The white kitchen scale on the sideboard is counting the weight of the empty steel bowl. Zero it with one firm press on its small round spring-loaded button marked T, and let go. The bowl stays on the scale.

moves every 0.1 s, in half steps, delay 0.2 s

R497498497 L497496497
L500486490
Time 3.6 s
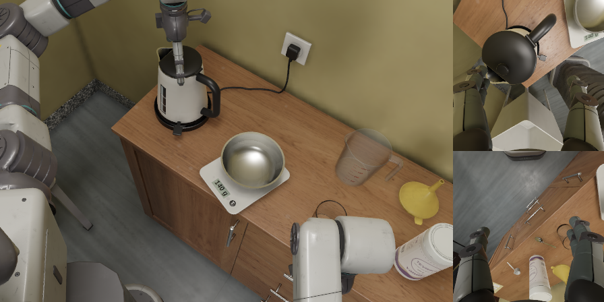C560 R558689291500600500482500598126t500425646i512574647m488574647e527642199 L481676423500600500518500402126t500575645i512426647m488426647e395652409

L504470476499502498500
L513460453496502498500e528496508
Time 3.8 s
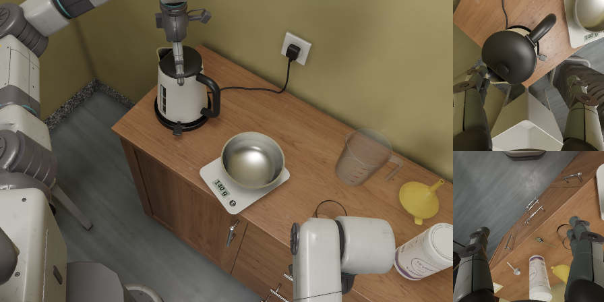C560 R558689291500600500482500598126t500425646i512574647m488574647e527642199 L481676422500600500518500402126t500575645i512426647m488426647e395652409

L522460425494502499500
L529470406494504499500
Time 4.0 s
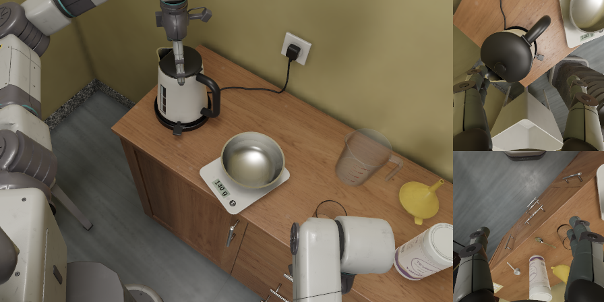C560 R558689291500600500482500598126t500425646i512574647m488574647e527642199 L483672418501600498517498402126t500575645i512426647m488426647e397651410

L531482399493504501500
L531496399493504501500
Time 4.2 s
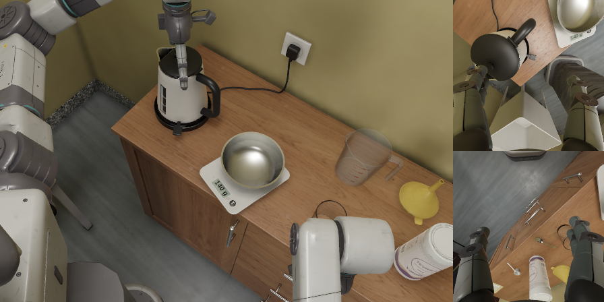C560 R558689291500600500482500598126t500425646i512574647m488574647e527642199 L486669408501600497516496401126t500575645i512426647m488426647e401650411

L533504398492504499500
L533512401493504498500
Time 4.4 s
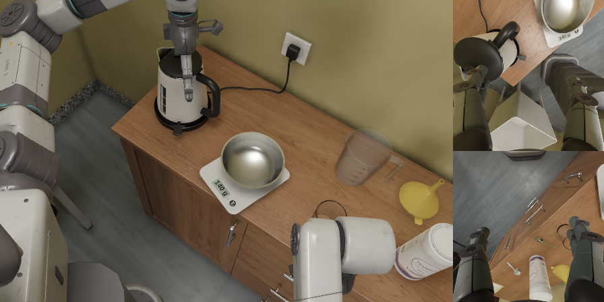C560 R558689290500600500482500598126t500425646i512574647m488574647e527642199 L490668398500600494515494401126t500575645i512426647m488426647e405649412

R499496498 L533518401493504498500
L533524401492504499500e542476504
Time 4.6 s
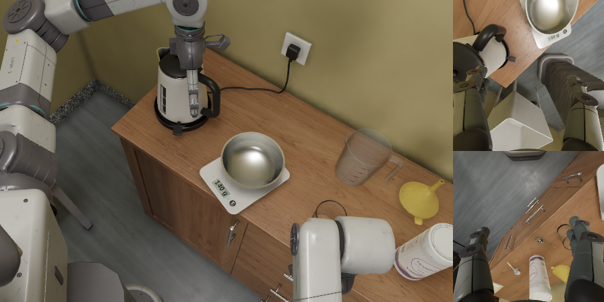C560 R558689291500600500482500598126t500425646i512574647m488574647e527642199 L494670388501600492513492401126t500575645i512426647m488426647e409647412

Re498494504 L531530402492504499500e541470500
L529536406493504498500
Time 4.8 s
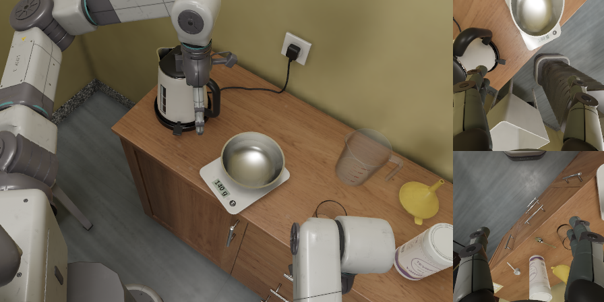C560 R558689291500600500482500598126t500425646i512574647m488574647e527642199 L496672380501599490512490401126t500575645i512426647m488426647e411647412

L529540409493504498500
L530546411492504499500
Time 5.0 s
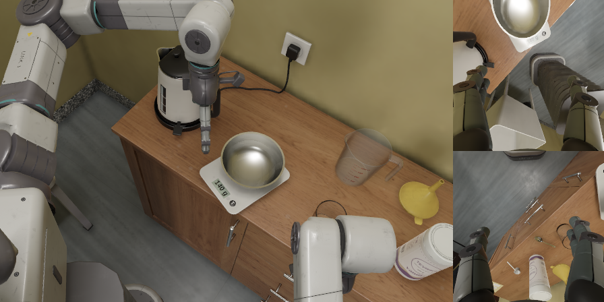C560 R558689291500600500482500598126t500425646i512574647m488574647e527641199 L501676368501599487510487401126t500575645i512426647m488426647e417642413

L528550415492502499500
L528556415493504498500e554468490
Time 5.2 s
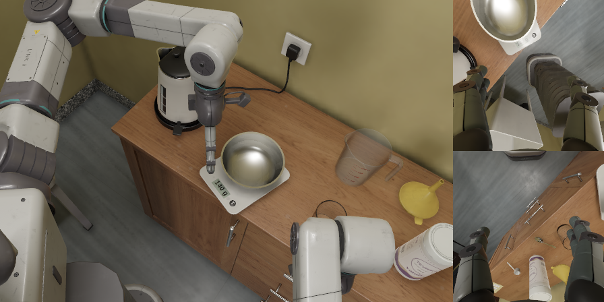C560 R558689291500600500482500598126t500425646i512574647m488574647e527641200 L504681359501599484509484402126t500575645i512426647m488426647e422640412

L525560420493504498500e557468487
L523564427493504498500e557470484
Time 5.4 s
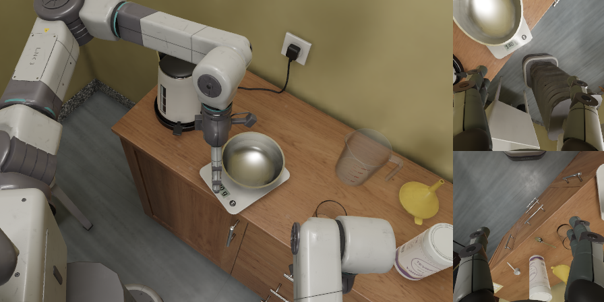C560 R558689291500600500482500598126t500425646i512574647m488574647e527641200 L508688350500598482508482402126t500575645i512426647m488426647e428637411

L521574431493504498500e559474483
L520570442493504498500e556480483
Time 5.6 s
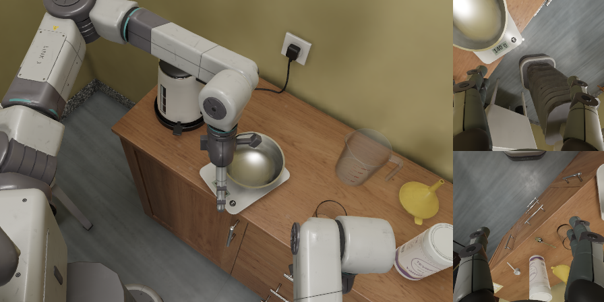C560 R558689291500600500482500598126t500425646i512574647m488574647e527641200 L510693344500598480507480402126t500575645i512426647m488426647e431635411

L515564455493502498500e547482482
L509548470
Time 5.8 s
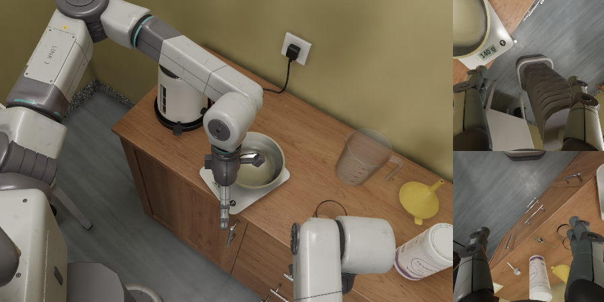C560 R558689291500600500482500598126t500425646i512574647m488574647e527641200 L513703336500597477505477403126t500575645i512426647m488426647e440631408

L503534482496502498500
L501518489
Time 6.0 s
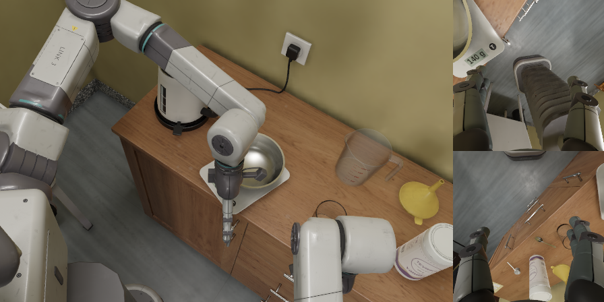C560 R558689291500600500482500598126t500425646i512574647m488574647e527642200 L514709332500597476504476403126t500575645i512426647m488426647e444630406

L499510493
Le509490495
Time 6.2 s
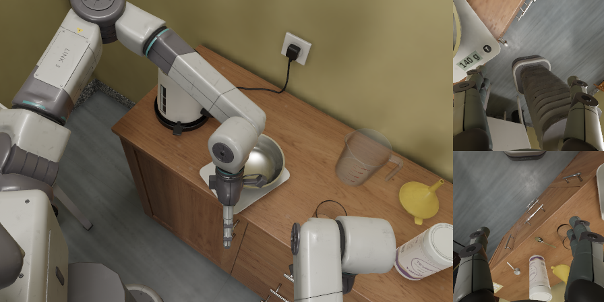C560 R558689291500600500482500598126t500425646i512574647m488574647e527642200 L514711331501597474503474403126t500575645i512426647m488426647e445630406

L499498498
hold
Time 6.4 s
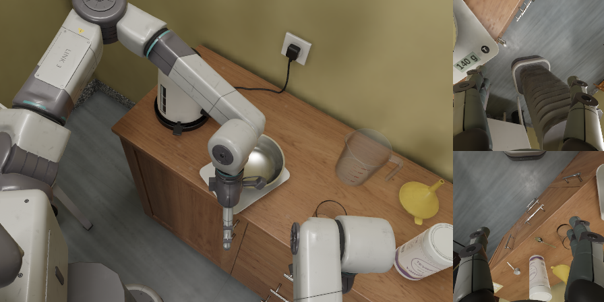C560 R558689291500600500482500598126t500425646i512574647m488574647e527642200 L514712331501597474503474403126t500575645i512426647m488426647e446630406

hold
hold
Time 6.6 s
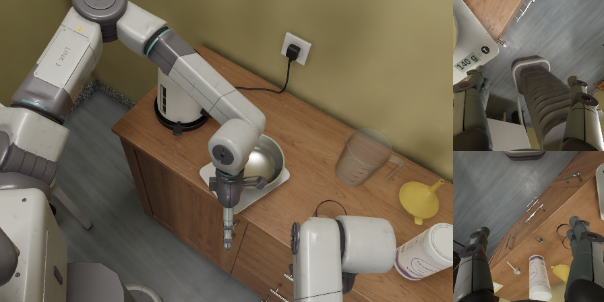C560 R558689291500600500482500598126t500425646i512574647m488574647e527641200 L514712331501597474503474403126t500575645i512426647m488426647e446629406

hold
L497496497
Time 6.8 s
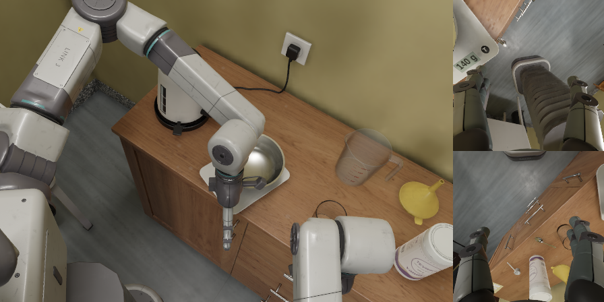C560 R558689291500600500482500598126t500425646i512574647m488574647e527641200 L514712331501597474503474403126t500575645i512426647m488426647e446629406

L496494495
hold
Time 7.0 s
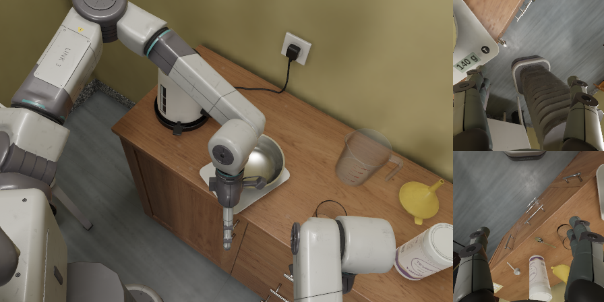C560 R558689291500600500482500598126t500425646i512574647m488574647e527641200 L514712331501597474503474403126t500575645i512426647m488426647e446629406

L497494497
hold
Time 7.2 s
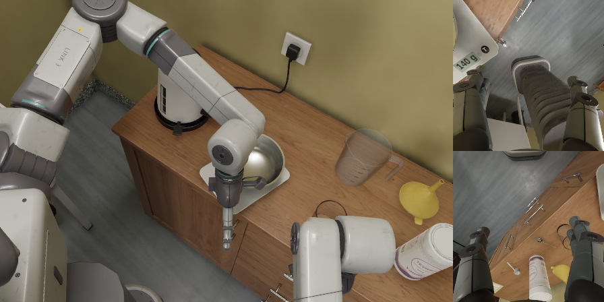C560 R558689291500600500482500598126t500425646i512574647m488574647e527641200 L514712331501597474503474403126t500575645i512426647m488426647e446629406

hold
Lt500499499m500502499
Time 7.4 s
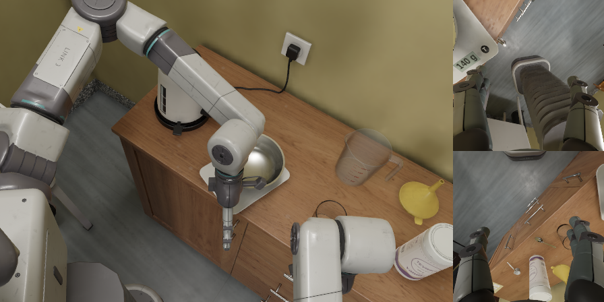C560 R558689291500600500482500598126t500425646i512574647m488574647e527641200 L514711331501597474503474403126t500575645i512426647m488426647e446629406

Lt500498500m500508502
Lt500479506m500520505
Lt500474507m500520505
Lt500473506m500521504
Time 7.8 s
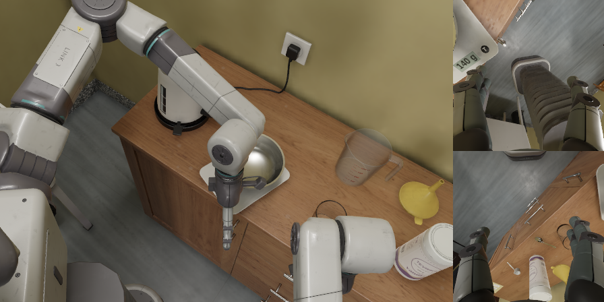C560 R558689291500600500482500598126t500425646i512574647m488574647e527641200 L514711331501597474503474403126t500574645i512426647m488429647e446629406

Lt500469501m500521502
Lt500468498m500521501
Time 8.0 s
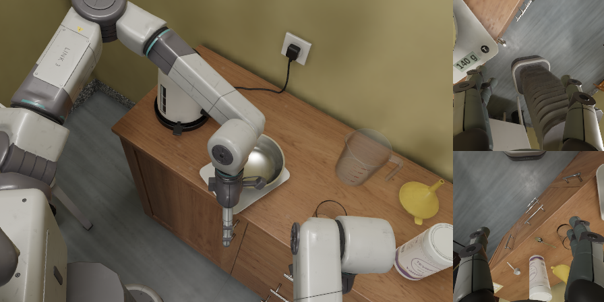C560 R558689291500600500482500598126t500425646i512574647m488574647e527641200 L514712331501597474503474403109t500559650i512426647m488442650e446629406

Lt500468494m500521499
Lt500469490m500520498
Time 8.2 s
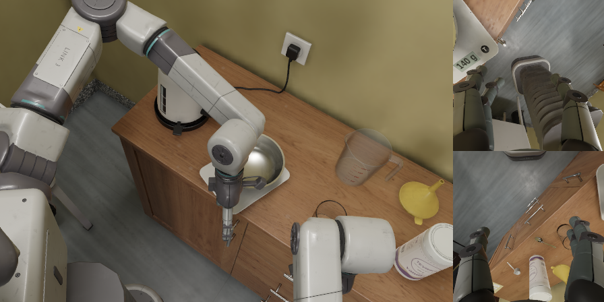C560 R558689291500600500482500598126t500425646i512574647m488574647e527641200 L514712331501597474503474403080t500538652i512426647m488456652e446629406

Lt500471486m500520496
Lt500473483m500520495
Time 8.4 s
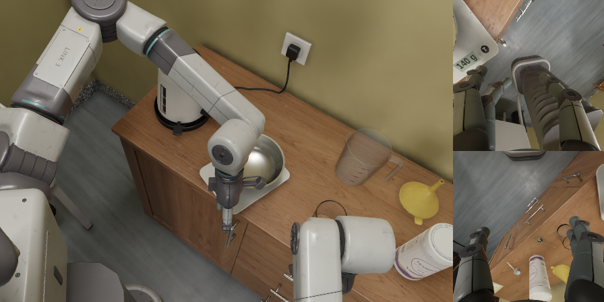C560 R558689291500600500482500598126t500425646i512574647m488574647e527641200 L514712331501597474503474403059t500522650i512426647m488466652e446629406

Lt500475481m500519494
L500500500t500479478m500518493
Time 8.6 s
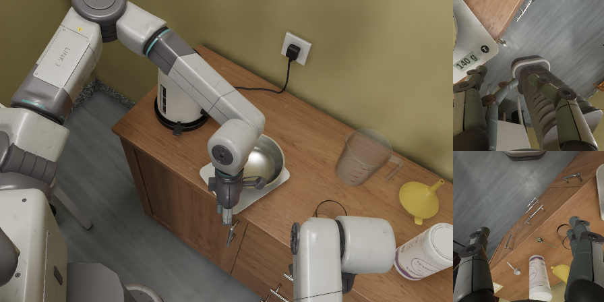C560 R558689291500600500482500598126t500425646i512574647m488574647e527641200 L514712331501597474503474403029t500500641i512426647m488481650e446629406

L509514505t500483478m500518492
L520532509m500517491e527500488
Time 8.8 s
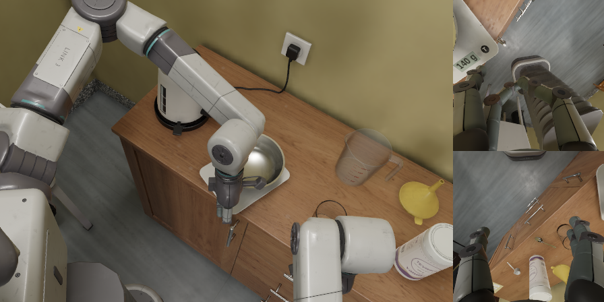C560 R558689291500600500482500598126t500425646i512574647m488574647e527641200 L514712331501597474503474403011t500486630i512426647m488490647e446629406

L522550511t500492483m500517491e531498487
L518558509t500494491m500517490e534496485
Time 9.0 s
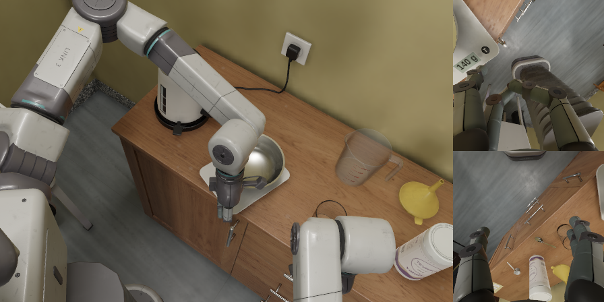C560 R558689291500600500482500598126t500425646i512574647m488574647e527641200 L516714332501597474503474403002t500479622i512426647m488494645e448629405

Re500504503 L509554505t500495492m500517490e533490483
L503542500m500516490
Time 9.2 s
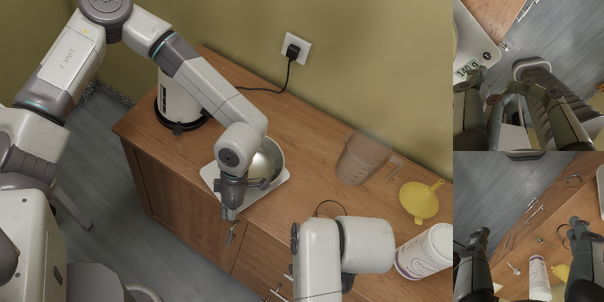C560 R558689291500600500482500598126t500425646i512574647m488574647e527641200 L518720333501597474503474403001t500479620i512426647m488497643e451629404

L499530498m500516490
L499518498t500494492m500516490
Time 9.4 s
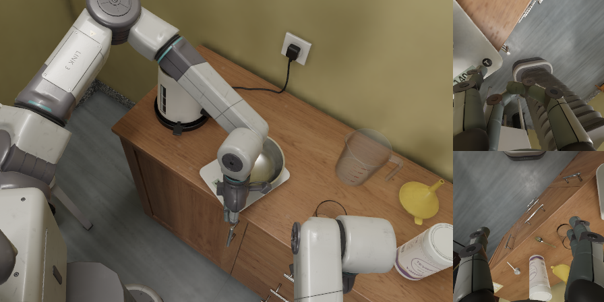C560 R558689291500600500482500598126t500425646i512574647m488574647e527642200 L519726334500597474503474403000t500479620i512426647m488499641e454628402

L497514500t500494491m500515489
L496510498m500515489
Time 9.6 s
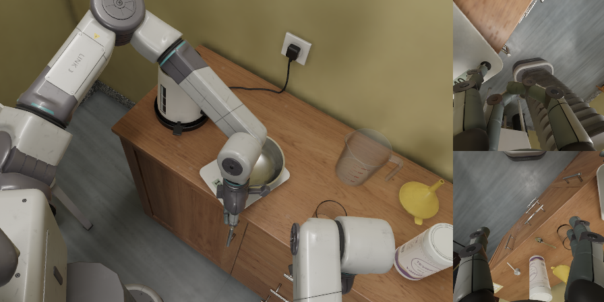C560 R558689291500600500482500598126t500425646i512574647m488574647e527642200 L519728334501597474503474403000t500480620i512426647m488500639e454628402

R497498497 L497506497t500494491m500515489
L497506497t500493490m500515489e514492489
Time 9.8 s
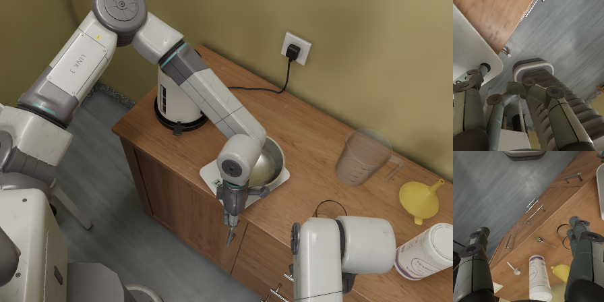C560 R558689291500600500482500598126t500425646i512574647m488574647e527642200 L519730334501597474503474403000t500480619i512426647m488501637e455629402

L499506498m500515489e515486487
L499506498t500493490m500514489
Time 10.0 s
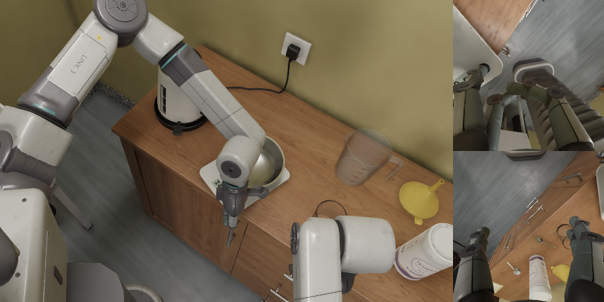C560 R558689291500600500482500598126t500425646i512574647m488574647e527642199 L519731334501597474503474403000t500480618i512426646m488503636e456628401

Lt500493490m500514489
Lt500493491m500514489
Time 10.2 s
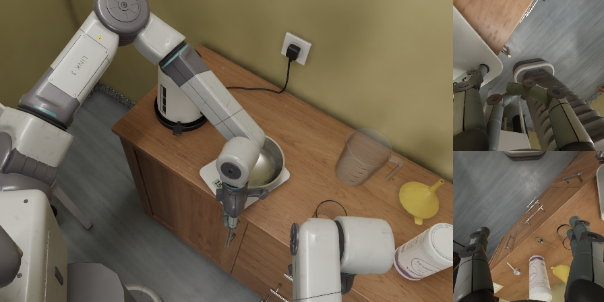C560 R558689290500600500482500598126t500425646i512574647m488574647e527642199 L519732334501597475503475403000t500480618i512426646m488503634e456626400

Lt500494491m500514488
hold
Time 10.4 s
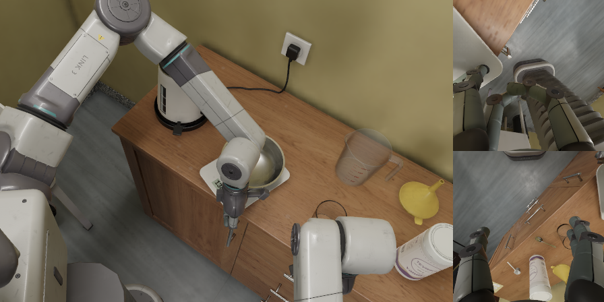C560 R558689290500600500482500598126t500425646i512574647m488574647e527642200 L519732334501597475503475403000t500480617i512425646m488503634e457626400

L497500500t500506508i500534504m500492506
L496486498t500544528i500555496m500468513
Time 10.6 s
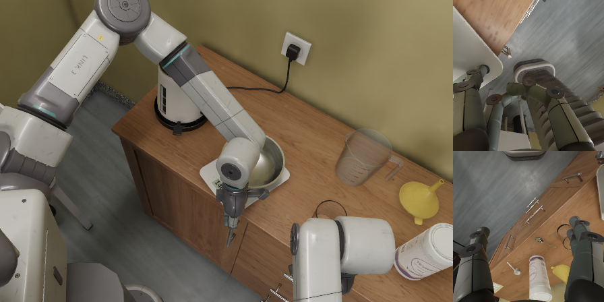C560 R558689290500600500482500598126t500425646i512574647m488574647e527642200 L519732334501597475503475403000t500480617i512426646m488504633e457626400

L496464498t500557528i500552493m500461512
L493436498t500559524i500519494m500466508
